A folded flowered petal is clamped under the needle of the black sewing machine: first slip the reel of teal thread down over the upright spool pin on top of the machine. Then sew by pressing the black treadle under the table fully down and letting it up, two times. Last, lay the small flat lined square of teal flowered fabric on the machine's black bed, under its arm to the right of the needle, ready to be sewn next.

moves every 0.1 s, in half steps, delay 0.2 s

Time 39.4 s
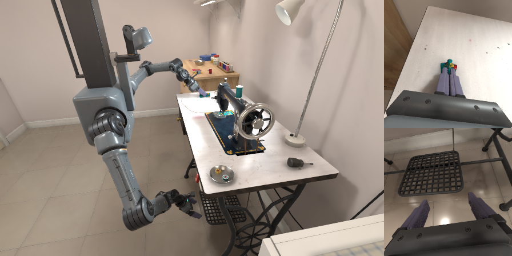C530 R501749435564574518527500404093e446651360 L520615574571570510513500401006e412574610

L494438476e512468489
L494450473e512470489
L496466475
L498484485
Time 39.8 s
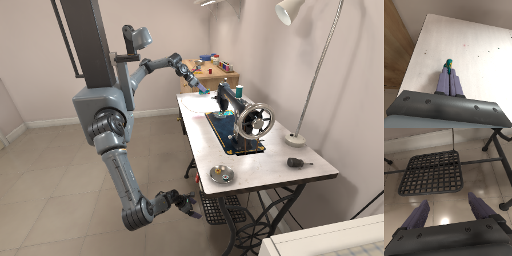C530 R501749435564574518527500404093e446651360 L519604570571570510513500401006e414567608

L498496496
hold
hold
L495498479
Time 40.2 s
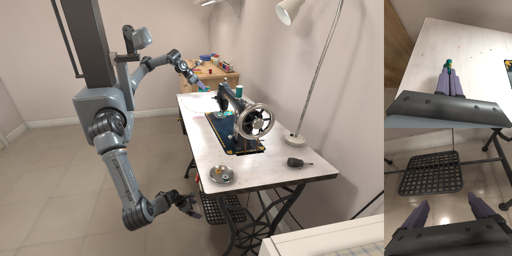C530 R501749435564574518527500404093e446651360 L519601568571570510513500401006e415565607

L489498453e513476488
L483496423e520448475
L477494405e523426462
L474494397500500500500e524410446
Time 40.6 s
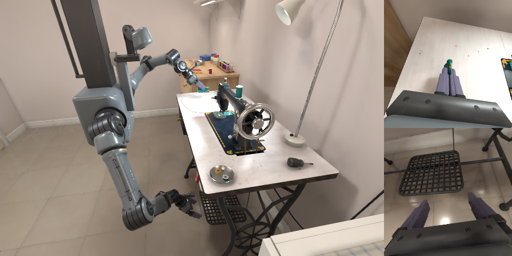C530 R501749436564575518527500404093e446651360 L517600561571570510514500401006e418560604

L473496395e526410438
L474494397e527412425
L475496395e532422419
L478496395e540438415
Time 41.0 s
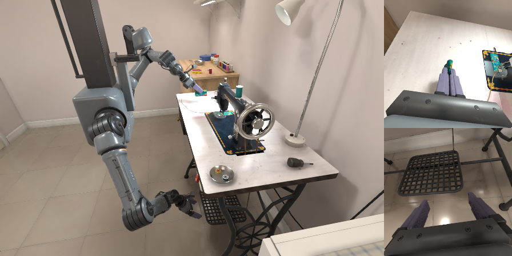C530 R501749435564574518527500404093e446651360 L511599538571569510513500401006e424540590

L484496392e534440404
L491498390500502500500e525440394
L495500391e529454392
L502500392500502497500e535470397
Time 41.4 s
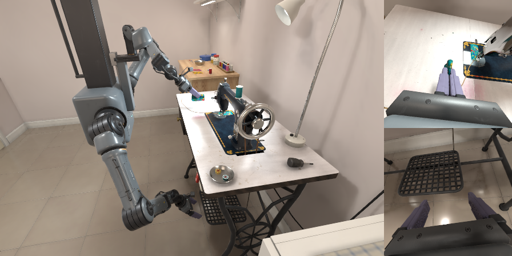C530 R501749435564574518527500404093e446651360 L507598514571569510513500401006e431526568

L511502392e536484399
L515504393500502497500e535492397
L518504393500504497500e531498399
L519504394e525504402
